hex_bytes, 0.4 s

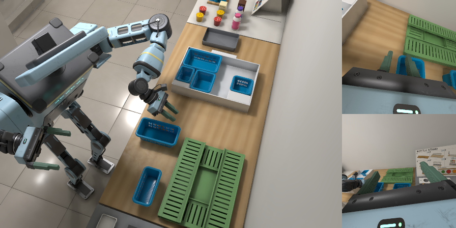R -331 861 457, 99 7 -10, -10 -2 -100, 110. L 33 1136 781, 75 61 -28, -30 -7 -95, 34. Base. Camera 1258, 1 82 57, 100 -2 0

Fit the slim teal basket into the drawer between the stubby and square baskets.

800800800800800800000791CB27E87E982C7DDB03800800800
